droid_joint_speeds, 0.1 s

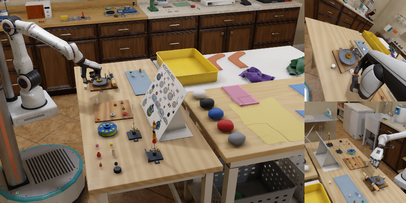R joints 53 -12 125 21 71 -109, 397 -223 86, 0 0 -100, 95 30 0, 0, tips 24 51 154, 26 80 156, 9 62 95, -14 58 85, -31 57 77. Torso joints 383. Base. Camera -271 -2090 999, 45 75 -48, 85 -52 -2

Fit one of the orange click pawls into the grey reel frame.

[-0.16, 0.06, -0.05, 0.14, -0.54, 0.77, 1.00, 0.000, 0.000, 0.000, 0.000, 0.000, 0.000, 0.000, 0.000, 0.000, 0.000, 0.000, 0.000, 0.000, 0.000, 0.000, 0.000, 0.000, 0.000, 0.00]
